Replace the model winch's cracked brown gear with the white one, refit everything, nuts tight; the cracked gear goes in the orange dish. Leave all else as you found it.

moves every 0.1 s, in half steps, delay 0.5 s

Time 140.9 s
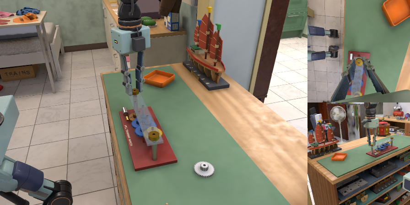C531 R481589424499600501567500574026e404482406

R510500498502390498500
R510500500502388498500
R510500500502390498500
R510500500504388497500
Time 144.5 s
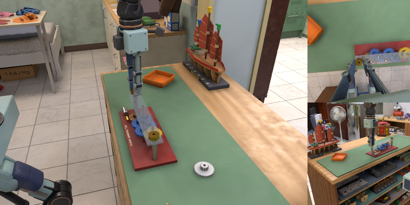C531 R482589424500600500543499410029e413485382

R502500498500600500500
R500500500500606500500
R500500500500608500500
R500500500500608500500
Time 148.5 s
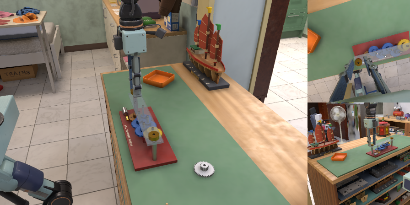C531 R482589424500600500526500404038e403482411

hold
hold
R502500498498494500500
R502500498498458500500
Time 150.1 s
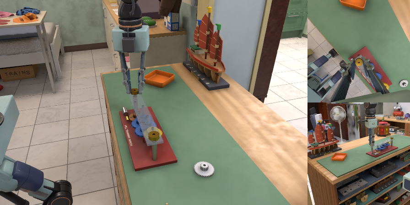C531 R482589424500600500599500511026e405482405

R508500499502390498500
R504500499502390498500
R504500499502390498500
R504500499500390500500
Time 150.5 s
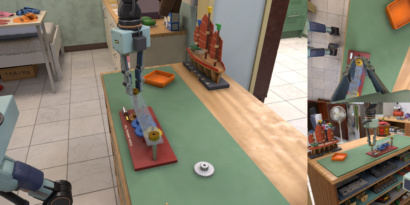C531 R481589424499600500562500579026e406482402

R504500499500390500500
R504500499502390500500
R504500499502390500500
R504500501500390500500
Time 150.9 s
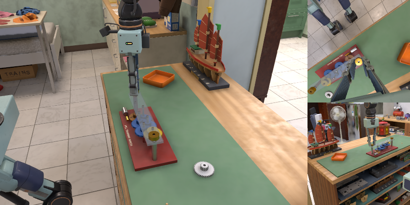C531 R482589424500600500485500599024e406482400

R504500501500388500500
R504500501502390500500
R504500501502390500500
R504500501500390500500
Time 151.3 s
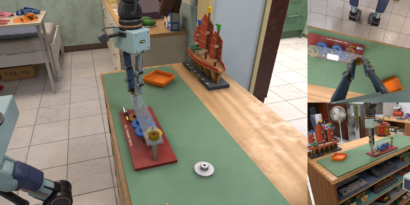C531 R482589424500600500419500558024e407482397

R504500501500390500500
R504500501500390500500
R504500501500390500500
R504500501502390500500
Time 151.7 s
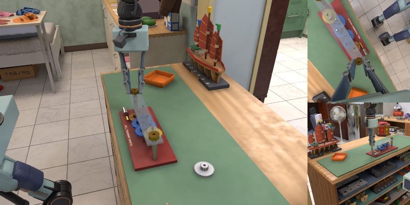C531 R482589424500600500402500481024e408482394

R504500501502392500500
R504500501500414500500
R504500501500438500500
R504500501502452500500
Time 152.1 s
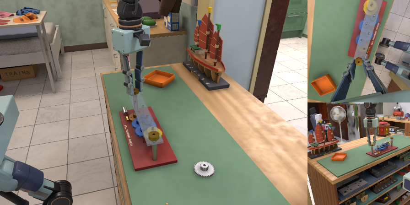C531 R482589424500600500445500416024e409482391

R504500501502456500500
R504502501502458500500e514510467
R504500501502472500500e515512461
hold
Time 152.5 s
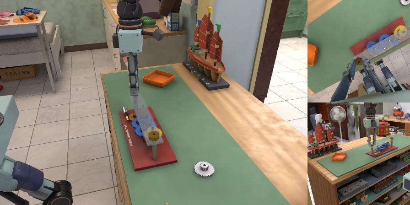C531 R482589424500600499511500401024e410483388

hold
hold
R500500500500500500500
hold
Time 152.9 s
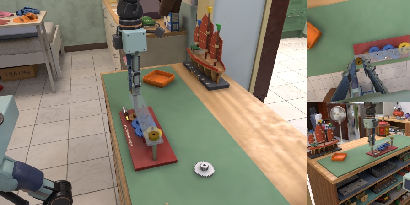C531 R482589424500600500541500409024e412485383

hold
hold
R500500500500500500514
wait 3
R500500500500512500500
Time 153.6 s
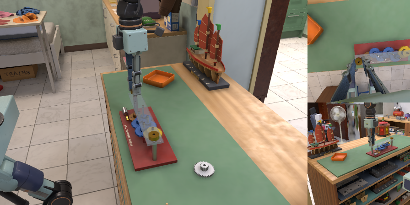C531 R482589424500600500542500409024e412485382

R502500502500552498500
R504500501500590498500
R502500502500606500500
R500500500500608500500
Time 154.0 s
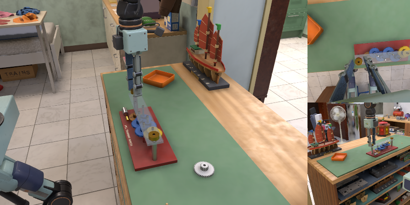C531 R482589424500600500542500409038e412485382

R500500500500608498500
R500500500500606498500
R500500500500606500500
R500500500500608500500
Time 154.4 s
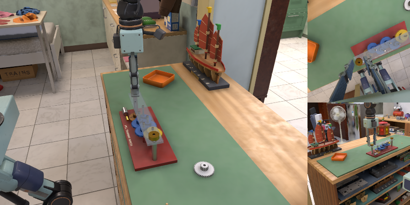C531 R482589424500600500488500401038e411484386

R500500500500608500500
R500500500500610500500
R500500500500606500500
R500498500500608500500
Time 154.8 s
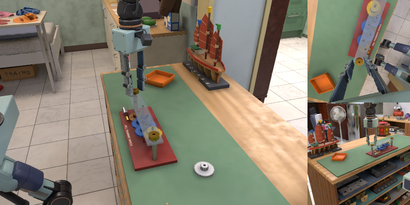C531 R482589424500600500420500440038e409483390

R500500498498606500500
R500500500498608500500
R500500500500608500500
R500500500500608500500
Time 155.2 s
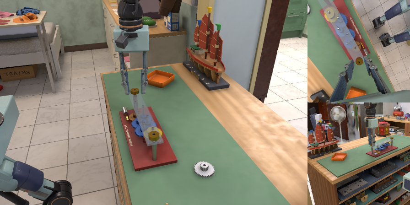C531 R482589424500600500401500517038e408482394

R500500500500608500500
R500500500500608500500
R500500500500608500500
R500500500500608500500
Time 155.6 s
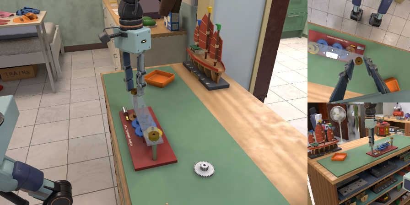C531 R482589424500600500444500583038e407482397

R500500500498608500500
R500500498498608500500
R502500500500608498500
R500500500500606498500
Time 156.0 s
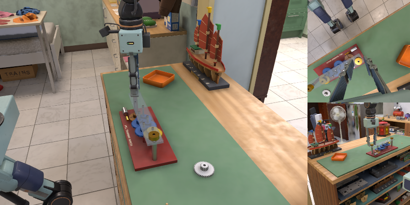C531 R482589424500600500521500598038e406482400

R500500500500606500500
R500500500500608500500
R500500500500608500500
R500500500500610500500
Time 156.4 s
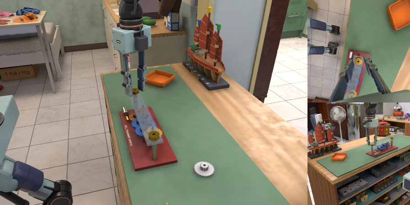C531 R482589423500600500585500552038e405482403

R500500500498610500500
R500500500498602500500
R500500500500578500500e498500502
R500500498500562498500
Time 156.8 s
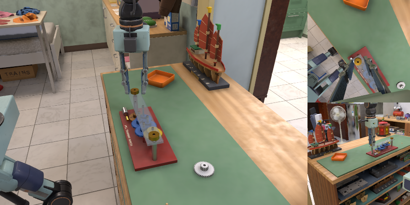C531 R482589423500600500597500475038e405482405

R500500498500554498500
R500500502500546500500e496502523
R500500500500528500500
hold
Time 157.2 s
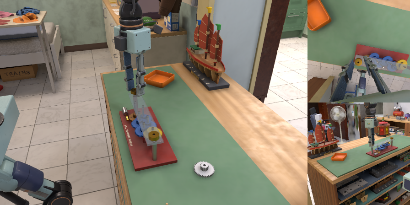C531 R482589424500600500556500417038e404482408

hold
R500500500500500500477
hold
hold
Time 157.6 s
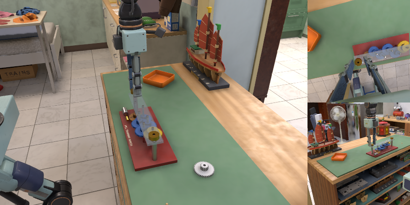C531 R482589424500600500527500404038e403482411

hold
hold
hold
hold
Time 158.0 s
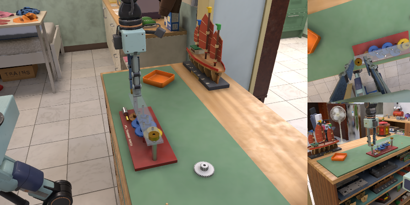C531 R482589423500600500526500403030e403482411

R502500498500472500500
R502500498500430500500
R500500498500402500500
R499500496500394500500
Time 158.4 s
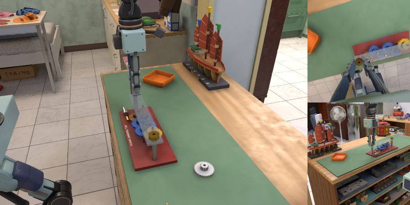C531 R482589424500600500526500403025e403482411

R501500496500392500500
R501500496500392500500
R501500496498392500500
R503500493498394500500
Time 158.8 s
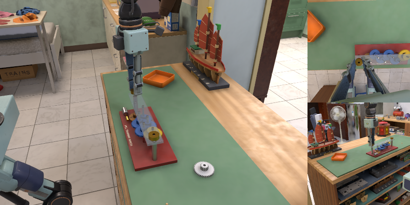C531 R482589424500600500564500423024e404482409

R503500493500394500500
R503500493500392500500
R505500495500392500500
R505500495500392500500
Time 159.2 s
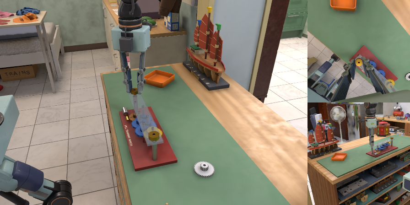C531 R482589424500600500600500492024e404482406

R505500495500392500500
R506500497500392498500
R508500497500394498500
R508498497500394498500
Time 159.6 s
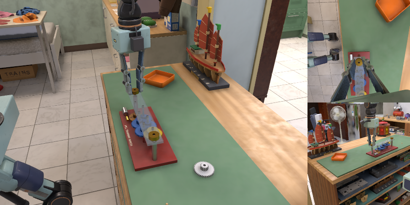C531 R481589424500600501576500565024e405481403

R506498499500392498500
R506498499502392498500
R506498501502392500500
R506498501502392500500
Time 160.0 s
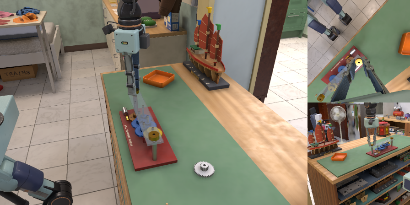C531 R481589424499600500508500600024e406481401

R504498501502394500500
R504498501502392500500
R503498504502392500500
R503498504502392500500
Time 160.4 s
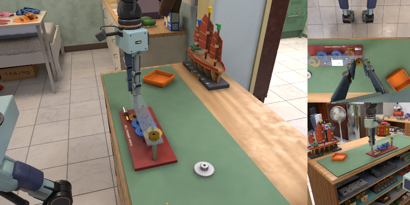C531 R481589423499600500434500575024e406481398

R501498504502394500500
R501498504502394500500
R498498502502394502500
R498498502502394502500
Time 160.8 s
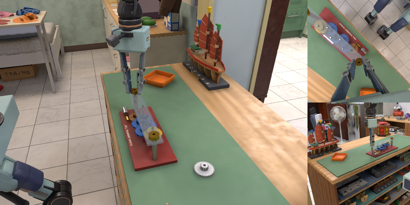C531 R482589423500600500400500506024e407482395

R498496502500392500500
R496496503500394500500
R496496501500394502500
R496496501500394502500
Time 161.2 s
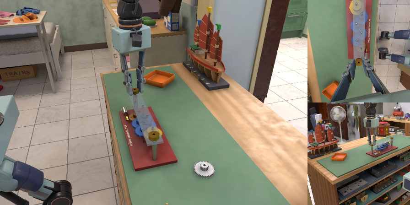C531 R482589423500600500425500434024e408482392

R496496499500410502500
R496502499500438502500e517514458
R496502499500456502500e531526427
R496502499500460502500e542538409
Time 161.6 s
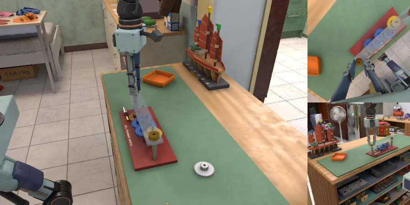C531 R482588424501600500495500400024e409482389

R496500499500462502500e548548406
R498498498500466502500e546552416
R498498498500482502500
Re509514482
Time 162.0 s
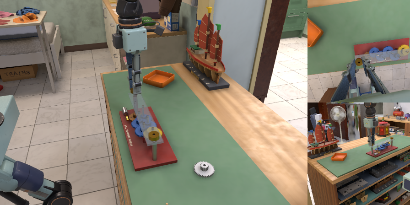C531 R482588424501600500546500411024e413485380

R498500498500500500500
hold
hold
R500482498
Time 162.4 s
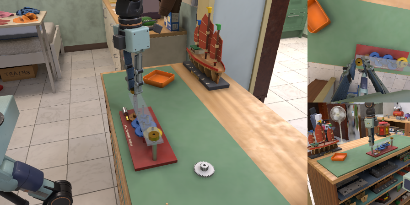C531 R482588424500600500565500424024e421494365

R503466504498504500500e498498502
R516460523500516500500e522512508
R533468547500528500500e541522525
R543482557500536500500
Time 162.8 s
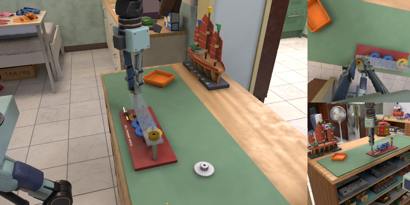C531 R482588424500600501565500424024e421494364

R544496561500538500500
R540526554500532498500
R535556544500526498500
R524582530500520498500
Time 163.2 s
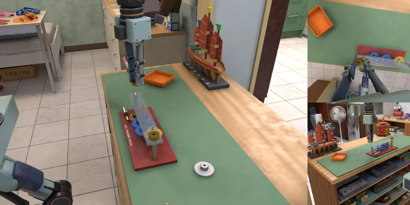C531 R485580428500600500556500417024e425496366

R513596518502512498500
R505590507
R500572502
R500548500500500500500
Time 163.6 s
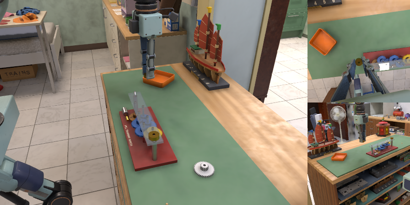C531 R494585440499600499535500406024e435502377

R498528500
R500512500
hold
hold
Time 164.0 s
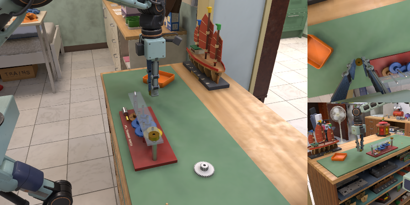C531 R496604443500600500529500404024e441509379

R500500500500500500518
hold
hold
hold
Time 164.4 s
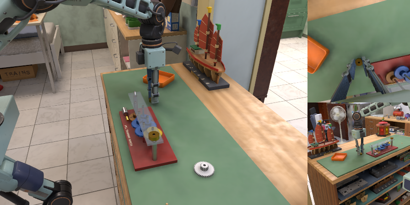C531 R496608443500600500529500404024e442510379

hold
hold
R500490500
R500472500
R501444496500510500500e483480495
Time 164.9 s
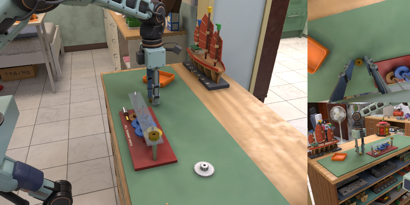C531 R496608443500600500529500404043e442510379

R500416490500524500500e473468495
R500410480500550500500e463460499
R500422469500582500500e458456502
R499446462500600500500e458458504
R500464457500608500500e462464505
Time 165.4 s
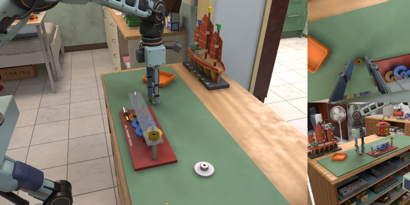C531 R496604443500600500529500404043e440508379

R501480459500610500500
R503490459498610500500
R501496459498608500500
R501498459500610500500
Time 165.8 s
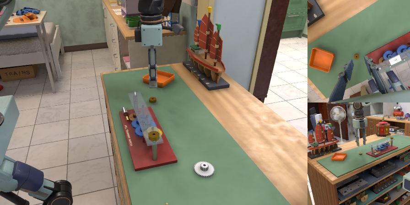C531 R496586437500600500483500402042e431498379

R500500457500610500500
R500500457500610500500
R501500459500610500500
R501500459500610500500e487490504
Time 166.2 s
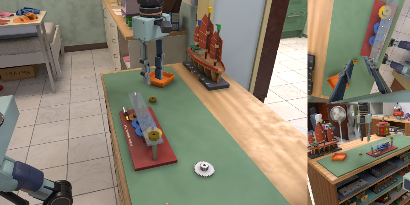C531 R496582428500600500416500445042e424492381

R502500457500610500500e488492502
R500500457498610500500e489492506
R500500457498610500500
R501500459500608500500
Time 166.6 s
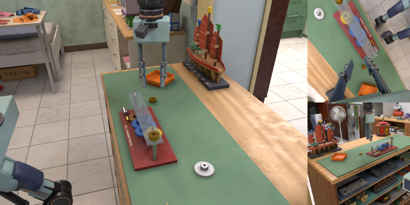C531 R496582419500600500403500524042e419489383

R500500457500610500500
R501500459500610500500
R501500459500608500500
R501500459498610500500
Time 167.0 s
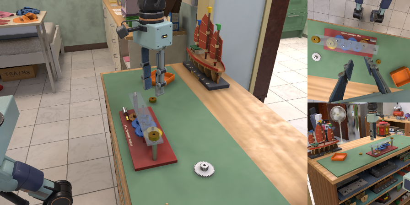C531 R496582410500600500452500588042e416487384

R501500459498610500500
R501500459500610500500
R500500457500608500500
R500500457498610500500e500498498
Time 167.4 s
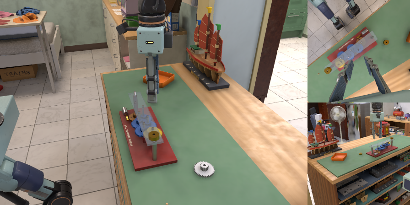C531 R497582401500600500531500595042e414485386

R503500459498610500500
R502500457498610500500
R501500459500608500500
R499500460500610498500
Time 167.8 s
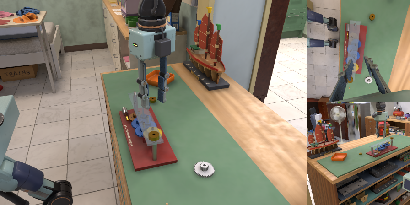C531 R497582392500600501591500542042e414485387

R500500457498610498500
R501500459498610500500
R501500459500608500500
R501500459500606500500
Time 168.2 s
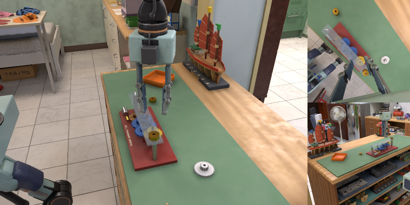C531 R497582383499600500593501462042e414485387

R502500467498590500500
R502502477498562500500e517512540
R499500486500536500500e516512554
hold
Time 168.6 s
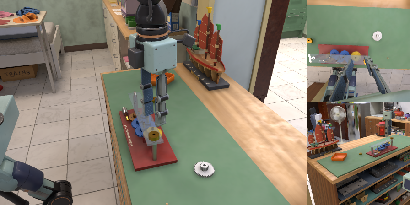C531 R497582374500600500536500407042e415486389

hold
hold
hold
R500518498498496500500
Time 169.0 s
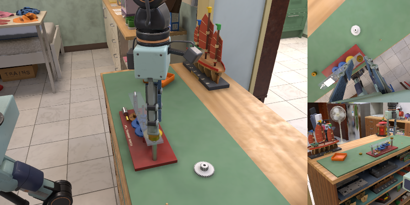C531 R498582367500600500478500402043e418488395

R499534496498492500500
R500536498500492500500
R500524498500494500500
R500512498
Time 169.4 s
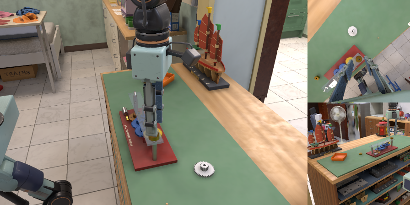C531 R498582367500600500476501403043e418488396

hold
hold
R500500500500500500473
hold
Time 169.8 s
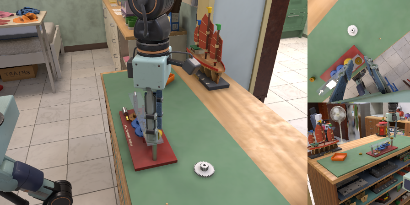C531 R498588367500600500480500402043e420489396

hold
hold
hold
hold
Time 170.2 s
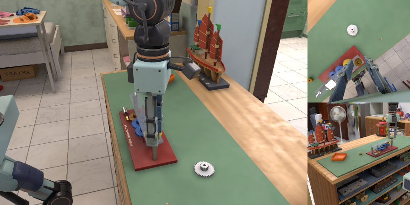C531 R498589367500600500481500402042e421489396

hold
hold
R499498496500456500500
R499498496500412500500
